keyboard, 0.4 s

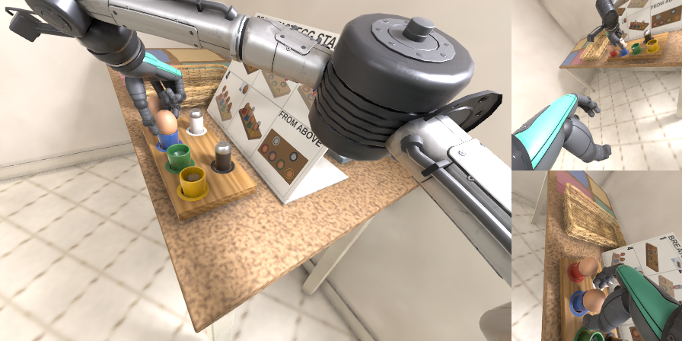R -167 218 391, 16 99 -3, 13 1 99, 59, tips 15 10 124, 24 84 125, 6 84 125, -10 40 66, -22 39 60. L -420 116 20, 1 100 1, -5 1 -100, 62, tips 15 -8 124, 24 -85 126, 6 -85 125, -10 -41 66, -22 -39 59. Base. Head -18 20. Camera 1104, 7 65 76, 99 -11 0

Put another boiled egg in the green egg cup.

R> d8 r59 s2 q1 j1 z4 L> x1
